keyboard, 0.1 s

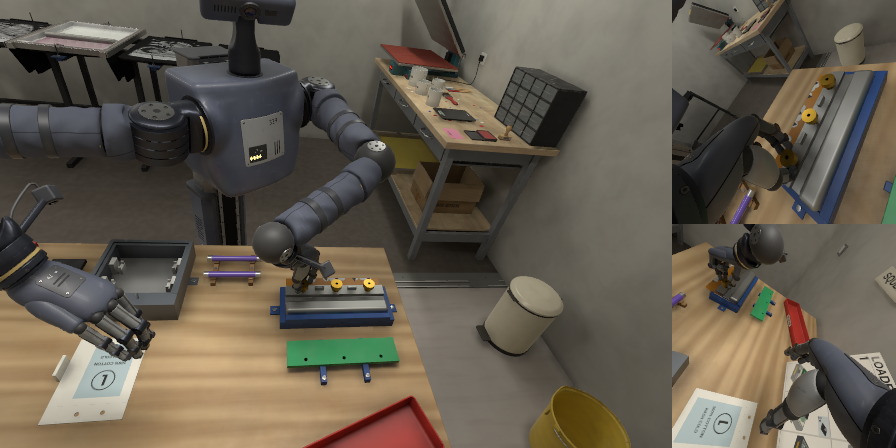R -278 473 294, 0 100 0, 100 0 -8, 96, tips 15 -12 123, 21 106 124, 4 106 125, -13 107 122, -28 104 102. L 3 601 534, 0 100 0, -45 0 -90, 23, tips 15 -27 125, 24 -65 126, 6 -65 125, -10 -41 66, -21 -39 59. Base. Camera 670, 8 61 78, 99 -13 0

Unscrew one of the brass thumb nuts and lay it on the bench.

L> q8 x17 thumb 1 -4 -1 index 0 2 -1 middle 0 2 -1 ring 0 0 -1 little 0 0 -2
